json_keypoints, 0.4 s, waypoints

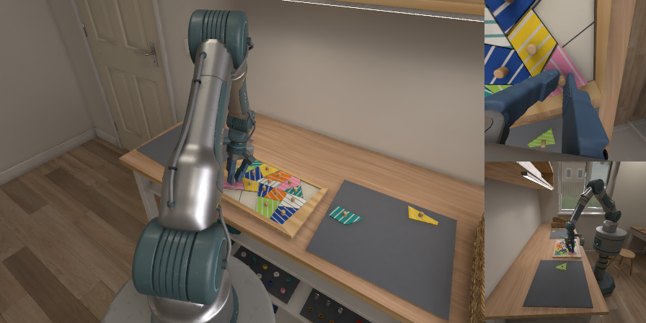R 535 149 872, -12 11 -99, -74 65 16, 12. Base. Camera -176 -191 1580, 72 30 -62, 38 -92 -1
{"arm": {"points": [549.7, 136.4, 990.7, 546.7, 138.8, 869.8, 523.1, 159.5, 874.9]}, "base": [0.0, 0.0, 0.000]}

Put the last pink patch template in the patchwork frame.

{"arm": {"points": [552.5, 137.2, 985.8, 549.1, 140.8, 865.0, 526.9, 160.1, 869.9]}, "base": [0.1, -0.5, 0.000]}
